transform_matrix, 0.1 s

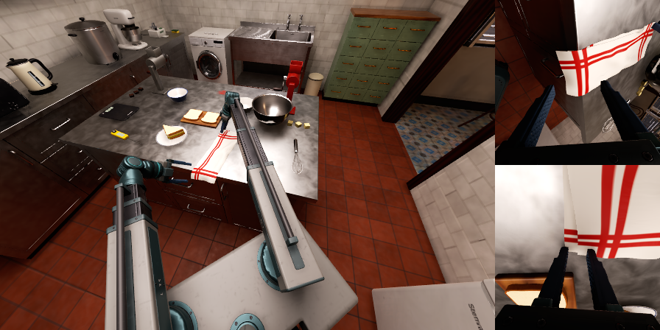R 831 -316 16, 24 22 -95, -61 79 3, 28. L 567 -15 67, 14 -67 -73, 56 -56 61, 70. Camera 26 -37 696, 54 -31 -78, -49 -87 0
right matrix: -0.755 -0.611 0.237 0.831 -0.571 0.791 0.220 -0.316 -0.322 0.031 -0.946 0.016; gripper: 0.028
left matrix: 0.818 0.559 0.138 0.567 0.494 -0.558 -0.667 -0.015 -0.295 0.613 -0.732 0.067; gripper: 0.070

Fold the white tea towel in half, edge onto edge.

right matrix: -0.758 -0.611 0.229 0.833 -0.570 0.791 0.224 -0.318 -0.318 0.039 -0.947 0.015; gripper: 0.018
left matrix: 0.817 0.559 0.137 0.569 0.494 -0.558 -0.667 -0.015 -0.296 0.613 -0.732 0.067
